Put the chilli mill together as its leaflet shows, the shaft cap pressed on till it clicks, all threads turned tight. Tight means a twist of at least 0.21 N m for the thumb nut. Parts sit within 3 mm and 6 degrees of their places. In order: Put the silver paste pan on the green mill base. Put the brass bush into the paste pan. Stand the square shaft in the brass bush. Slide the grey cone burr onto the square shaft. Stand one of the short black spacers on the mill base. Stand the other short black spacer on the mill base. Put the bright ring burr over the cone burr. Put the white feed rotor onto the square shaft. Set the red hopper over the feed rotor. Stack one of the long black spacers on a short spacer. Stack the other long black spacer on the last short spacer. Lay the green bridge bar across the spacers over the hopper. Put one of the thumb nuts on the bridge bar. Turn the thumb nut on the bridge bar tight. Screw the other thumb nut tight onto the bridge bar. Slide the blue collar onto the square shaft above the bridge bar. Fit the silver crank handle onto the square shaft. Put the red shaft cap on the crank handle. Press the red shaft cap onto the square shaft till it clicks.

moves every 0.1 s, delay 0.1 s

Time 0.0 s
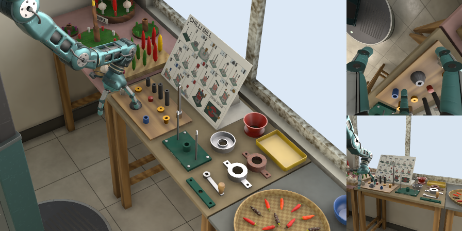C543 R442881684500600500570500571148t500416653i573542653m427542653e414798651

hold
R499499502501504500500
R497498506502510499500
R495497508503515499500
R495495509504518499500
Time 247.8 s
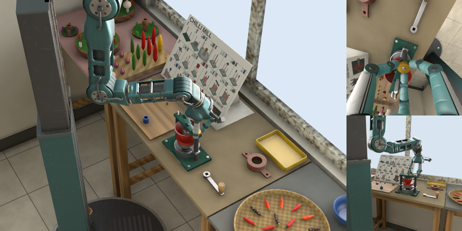C543 R521855615496600507409499458028t500477653i519511653m481511652e441801611

R501500500502449496500
R501500500502449496500i501501500
R500500499502449497500t500503500i497498500m503498500
R500500499502449497500t500502499i498499499m502499499
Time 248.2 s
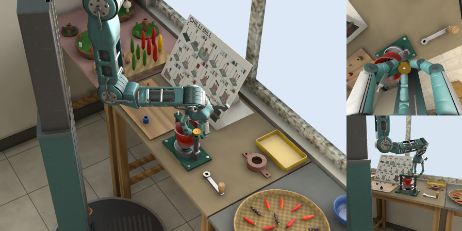C543 R521855615496600506461504408031t500476653i521512653m480512653e450802610

R501499500502452497500t500505498i493496497m507496497
R500500501502470499500t500508496i490494495m510494495
R500500500501489500500t500509496i490494495m510494495
Rt500507498
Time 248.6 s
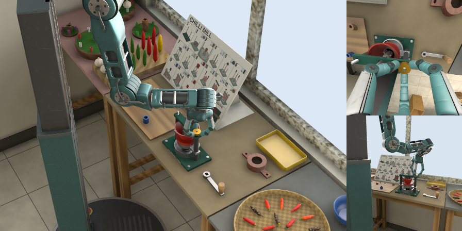C543 R521855616496600507515508401024t500480651i518510651m482510652e461801608

Rt500506498
Rt500509497i487493494m513493494
Rt500517491i477487486m523487486
Rt500524487i469483479m531482478
Ri469482478
R501499500t500523487m530483478
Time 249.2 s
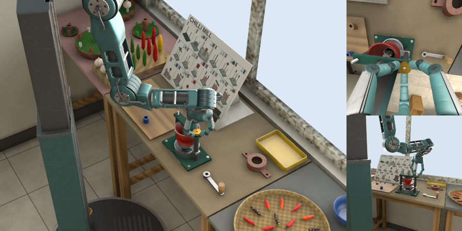C543 R521855615496600507515507401022t500481651i517510651m484509651e461801608

hold
hold
R501499500499517501500
R501499500498536502500
R501499500498545503500
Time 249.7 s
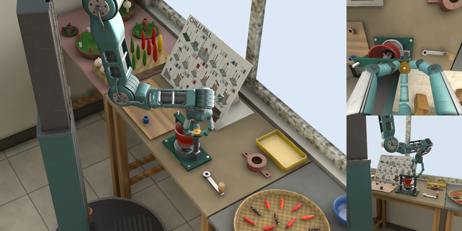C543 R521855616496600506499506400022t500481651i517510651m484509651e460801608

R501499499499545503500
R501499499499545503500
R500499499498545503500
R500500499498546503500
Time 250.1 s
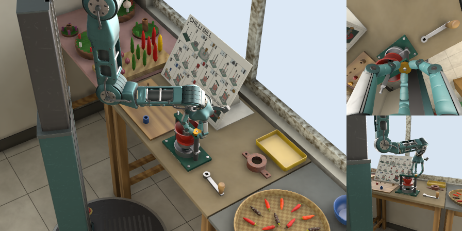C543 R521855616496600507439503421022t500482651i517510651m483510651e449802610

R498500500499543503500i471484479m532483477
R498499502499528501500t500521488i472485480m533482476
Ri472486480m534482476
Rt500524487i472486481m533482476
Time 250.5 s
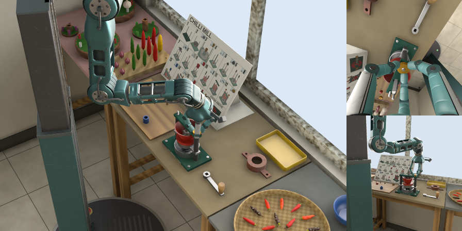C543 R521855615496600507409500458022t500480651i515509650m483510652e442801611

Ri472486481m532483477
R501500500500500500500i472486481m531483477
Ri472486481m531483477
Ri473486481m531482476
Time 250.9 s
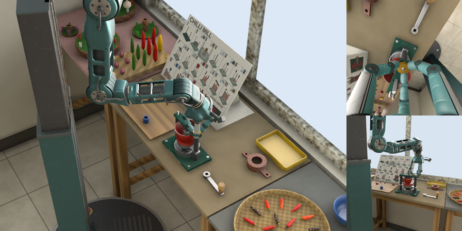C543 R521855615497600507409500458021t500479651i515509650m483510651e441801611

Ri473486481
R501500500500500500500i473486481
Ri473486481
Ri473486481
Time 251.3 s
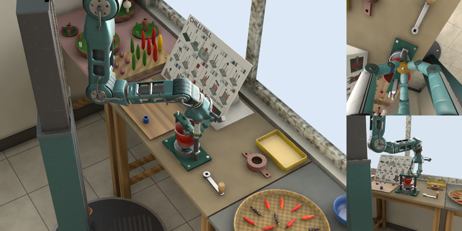C543 R521855615497600507409500458021t500479651i515509650m483510651e441801611

Ri473486481
Rt500524488i474487483m530482478
R501500501500501501500t500512495i487493493m516491491
R501500502500502502500t500499500i499500500m501500500
Ri501500500m499500500
Rt500499500i501501500m499501500
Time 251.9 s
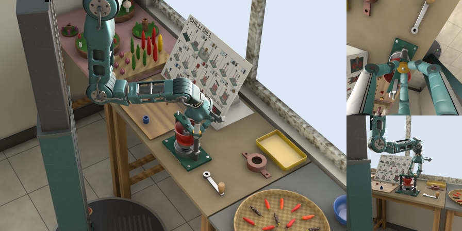C543 R521855615496600507409499459024t500478652i516509651m482511652e441801611

Rt500498499i501501499m499501499
Rt500498500
hold
Rt500500501
Rt500501500
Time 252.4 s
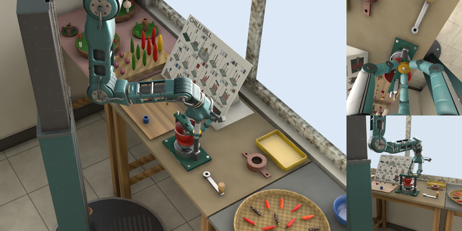C543 R521855615496600507409499460029t500476652i519511651m480512652e442801611

hold
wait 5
R500501501501482499500i499499500
R500501501501464498500
R500500500502456497500
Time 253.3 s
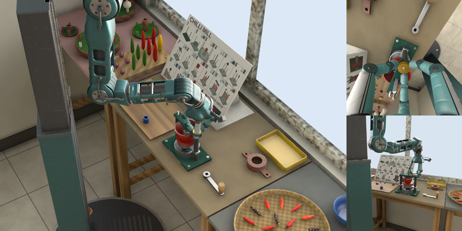C543 R521855615496600507413499451029t500477652i519511651m480512651e443801611

R501500500502455497500
R501501500502455497500
R500501500502455497500i498499499
R500500500502455497500i498499499
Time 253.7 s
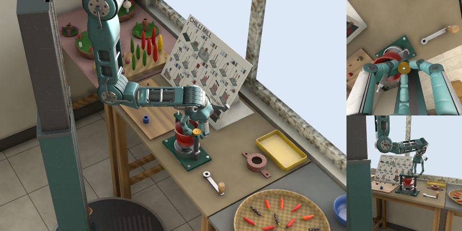C543 R521855615496600506460504409029t500477652i519511651m480512651e452802610

R500500501502458498500
R500500501502473499500i497498499
hold
hold
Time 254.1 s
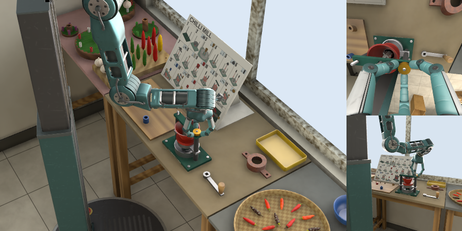C543 R521855616496600507514507401028t500477652i518511651m480512651e461801608

Ri498499499
Rt500501501i502501501m500500501
Rt500506501i503502501m505497501
Rt500502500i499500500m501499500
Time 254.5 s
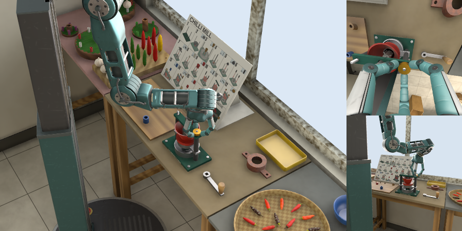C543 R521855616496600507515508401028t500477652i519511651m480512652e461801608

Rt500510495i486492494m513492493
Rt500515492i479488489m519489488
Rt500516492i479488488m520488488
Rt500517491i477486486m522487486
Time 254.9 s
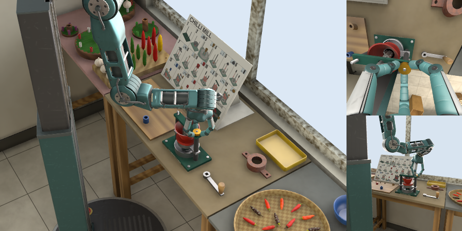C543 R521856616496600507515508401023t500480651i517510651m483510651e461801608

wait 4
R500498499
hold
Rt500518490i475486484m523486485
Rt500521488i472484481m526484482
Rt500517492i477486486m522487487
R500498499499503500500t500521489i472484481m526484482
R501498499499518501500t500523487i469482478m529482479
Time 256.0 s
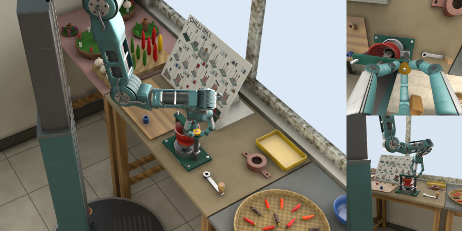C543 R521855616496600507515508401022t500481651i517510651m483510651e461801608

R500499499499534502500t500525485i468481476m530482477
R500498499498543503500m531481476
R498498499498546504500t500523486i471483477m532480475
R497499500499547503500t500524486i471483478m532480476
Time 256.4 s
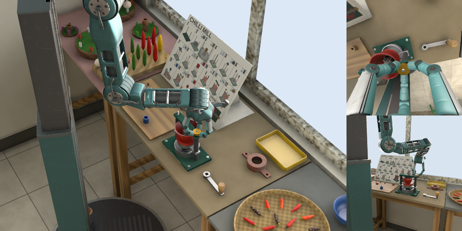C543 R522855615495600506468504405022t500480651i515508650m482510651e455801609

R499499502499545502500i472484479m531481476
R501499502499535502500m529481478
R502499501499524501500t500528485m528481478
R501500499499518501500t500525485i468481476m528482478
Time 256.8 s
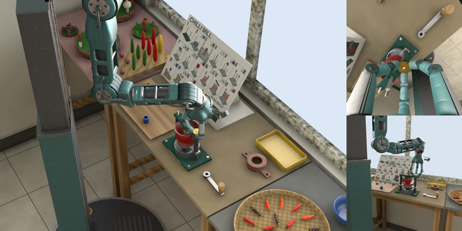C543 R521855616495600507424501435022t500481651i517510651m484509651e446801611

R500500498499517501500t500524486i468481476m529481478
R499500500500517501500m531480476
R498500501500515501500i471483478m532479476
R498500502499510500500m532479475
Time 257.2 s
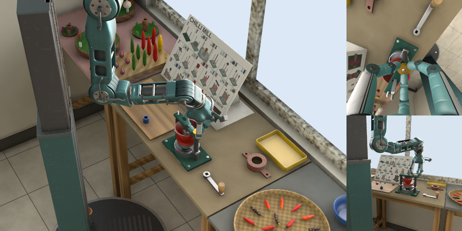C543 R522855615496600507411500454021t500482650i515508650m481511652e443801611

Rm532478475
Rt499522487m532478475
R498500502501502501500m532478475
Rm532478475
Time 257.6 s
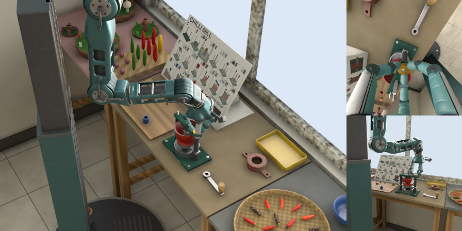C543 R522855615497600506409500458021t500482650i515508650m481511652e442801611

Ri471484478m532478475
R499500501500500500500t499522488i471484479m532478475
Rt499522488i471485479m532477475
Rt499521488i471485479m533477475
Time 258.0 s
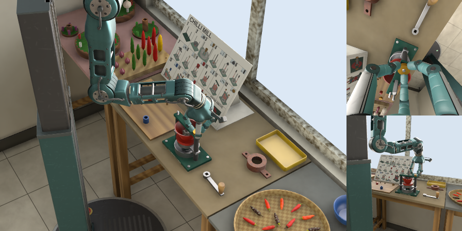C543 R522855615496600507410500457021t500483650i514508650m480511652e442801611

Rt499521488i471485479m533477475
R500500500500500500500t499521488i471485479m533477475
Rt499521488i471486479m533477475
Rt499521488i472486479m533477474
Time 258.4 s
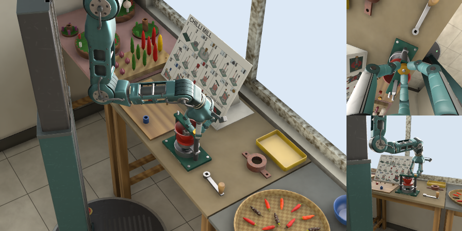C543 R522855615496600507411500455021t500483650i514508650m480511652e442801611

Rt499521488i472486479m533477474
Rt499520489i473487481m532479476
R499500501500503500500t499510495i486493492m517488491
R498500502500504500500t500499500i499500500m501500500
R497500502500504501500i501500500m499500500
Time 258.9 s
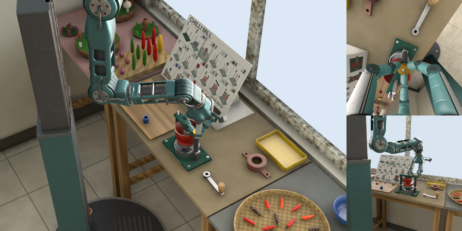C543 R522855615496600507410500457022t500482650i515508650m480512652e442801611

R497500502500503501500t500499500i501500500m499501500
R498500502t500499500i500500499m499501500
Ri500500499
Rt500499499
